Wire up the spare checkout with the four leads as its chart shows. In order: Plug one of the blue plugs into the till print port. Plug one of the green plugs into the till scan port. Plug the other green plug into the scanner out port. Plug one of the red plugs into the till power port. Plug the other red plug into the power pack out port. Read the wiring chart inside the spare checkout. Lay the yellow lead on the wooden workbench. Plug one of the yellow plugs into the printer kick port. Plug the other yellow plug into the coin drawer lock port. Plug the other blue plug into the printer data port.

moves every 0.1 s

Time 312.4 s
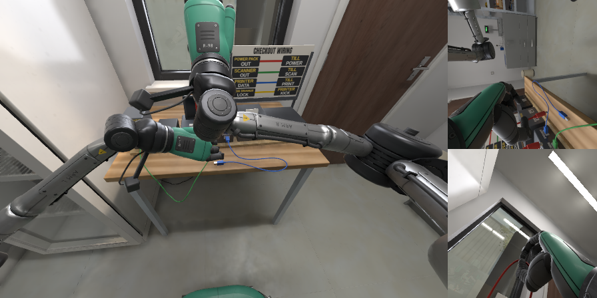C543 R489508347494510599499401510000t518538607i520551609m507545564r490543556l478542551e576549299 L489578330524566571405500532017t517476606i517430607m506457574r490460566l478461560e395575258 E494534

hold
hold
hold
hold
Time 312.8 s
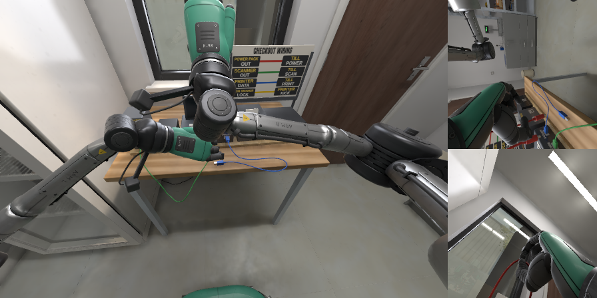C543 R489508347494510599499401510000t518538607i520551609m507545564r490543556l478542551e576549299 L489578330524566571405500532017t517476606i517430607m506457574r490460566l478461560e395575258 E494534

hold
hold
hold
hold
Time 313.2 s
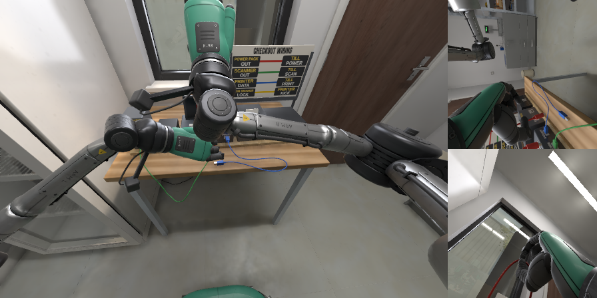C543 R489508347494510599499401510000t518538607i520551609m507545564r490543556l478542551e576549299 L489578330524566571405500532017t517476606i517430607m506457574r490460566l478461560e395575258 E494534

hold
hold
hold
hold
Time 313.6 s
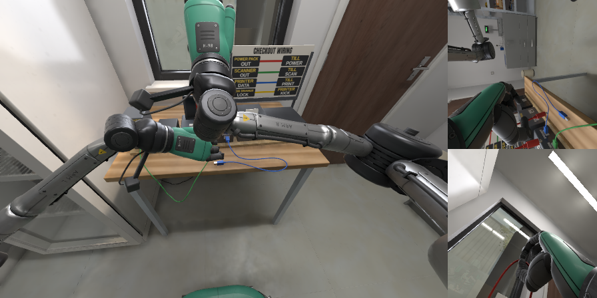C543 R489508347494510599499401510000t518538607i520551609m507545564r490543556l478542551e576549299 L489578330524566571405500532017t517476606i517430607m506457574r490460566l478461560e395575258 E494534

hold
hold
hold
hold
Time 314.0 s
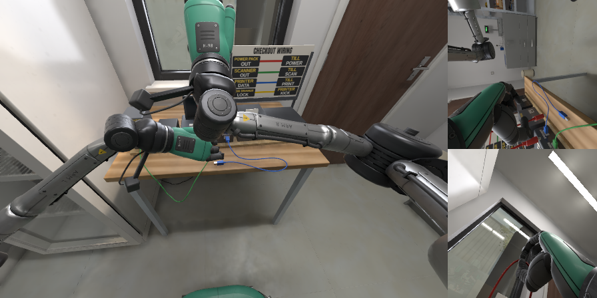C543 R489508347494510599499401510000t518538607i520551609m507545564r490543556l478542551e576549299 L489578330524566571405500532017t517476606i517430607m506457574r490460566l478461560e395575258 E494534

hold
hold
hold
hold
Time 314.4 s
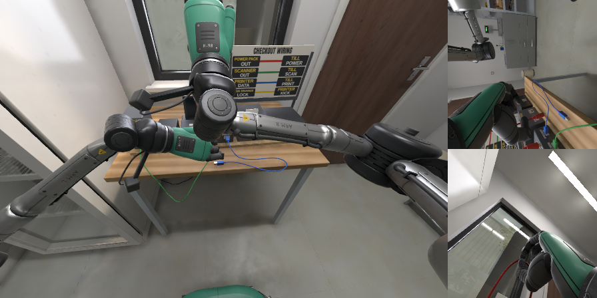C543 R489508347494510599499401510000t518538607i520551609m507545564r490543556l478542551e576549299 L489578330524566571405500532017t517476606i517430607m506457574r490460566l478461560e395575258 E494534

hold
hold
hold
hold
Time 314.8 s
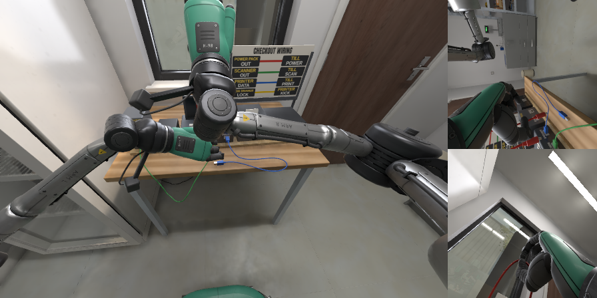C543 R489508347494510599499401510000t518538607i520551609m507545564r490543556l478542551e576549299 L489578330524566571405500532017t517476606i517430607m506457574r490460566l478461560e395575258 E494534

hold
hold
hold
hold
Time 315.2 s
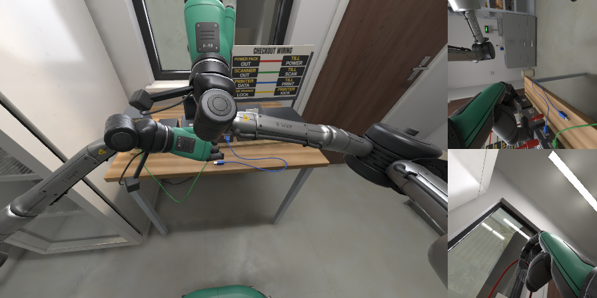C543 R489508347494510599499401510000t518538607i520551609m507545564r490543556l478542551e576549299 L489578330524566571405500532017t517476606i517430607m506457574r490460566l478461560e395575258 E494534

hold
hold
hold
hold
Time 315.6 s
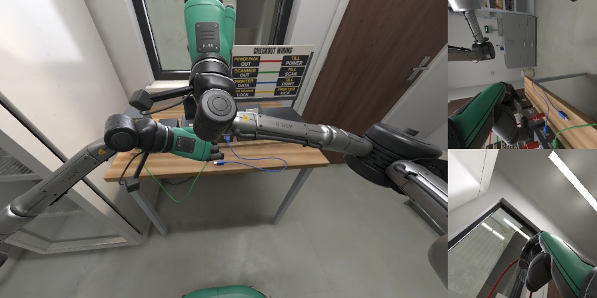C543 R489508347494510599499401510000t518538607i520551609m507545564r490543556l478542551e576549299 L489578330524566571405500532017t517476606i517430607m506457574r490460566l478461560e395575258 E494534

hold
hold
hold
hold
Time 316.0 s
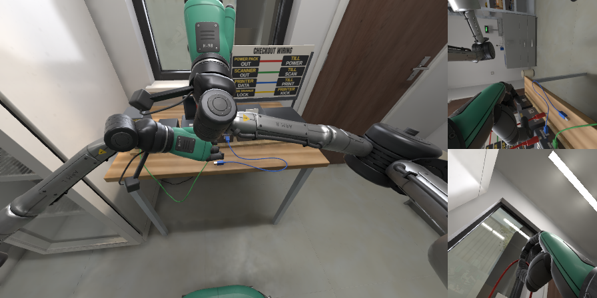C543 R489508347494510599499401510000t518538607i520551609m507545564r490543556l478542551e576549299 L489578330524566571405500532017t517476606i517430607m506457574r490460566l478461560e395575258 E494534

hold
hold
hold
hold
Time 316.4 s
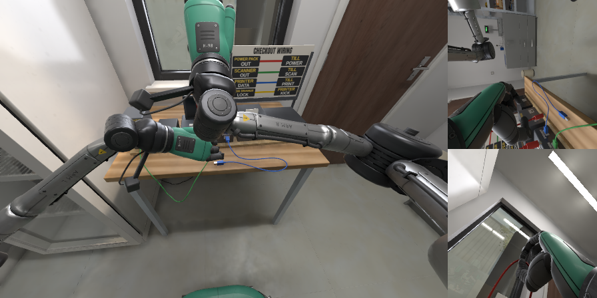C543 R489508347494510599499401510000t518538607i520551609m507545564r490543556l478542551e576549299 L489578330524566571405500532017t517476606i517430607m506457574r490460566l478461560e395575258 E494534

hold
hold
hold
hold
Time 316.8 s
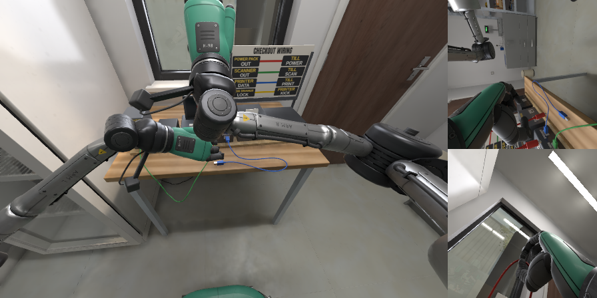C543 R489508347494510599499401510000t518538607i520551609m507545564r490543556l478542551e576549299 L489578330524566571405500532017t517476606i517430607m506457574r490460566l478461560e395575258 E494534

hold
hold
hold
hold
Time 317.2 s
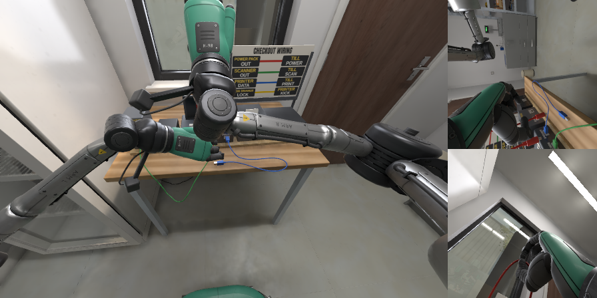C543 R489508347494510599499401510000t518538607i520551609m507545564r490543556l478542551e576549299 L489578330524566571405500532017t517476606i517430607m506457574r490460566l478461560e395575258 E494534

hold
hold
hold
hold
